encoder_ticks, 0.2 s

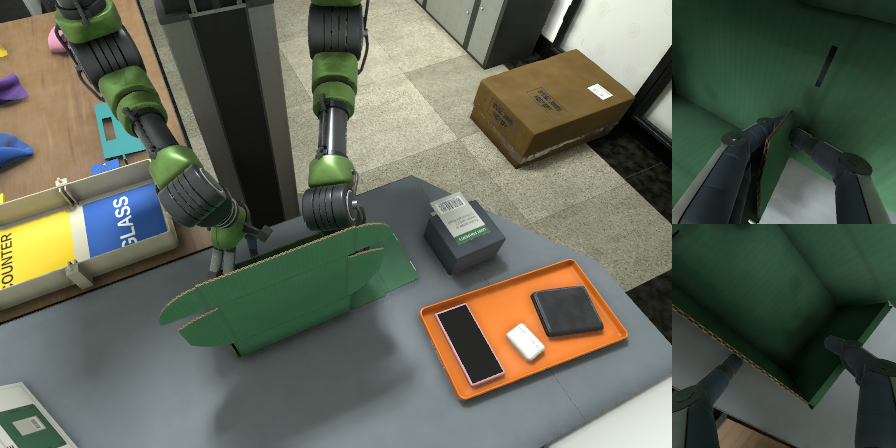R joints -15 -5 95 22 -97 48, 438 -106 67, 35 -6 -94, 76 -57 32, 99, tips 0 -55 146, 12 52 147, -12 71 143. L joints -21 9 71 -19 -85 -47, 514 58 21, 25 -32 -92, -23 90 -37, 0, tips 0 13 142, 12 -3 148, -12 -3 148. Torso joints 823. Base. Camera 861 -60 821, -52 18 -84, 34 94 0
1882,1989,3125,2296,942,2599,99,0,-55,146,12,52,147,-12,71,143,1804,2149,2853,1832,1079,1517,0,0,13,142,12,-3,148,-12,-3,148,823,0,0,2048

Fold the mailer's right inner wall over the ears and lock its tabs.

1934,1958,3131,2260,921,2331,103,0,-62,145,12,61,146,-12,58,147,1831,2107,2925,1861,1108,1463,5,0,17,142,12,-5,147,-12,-6,147,823,0,0,2048
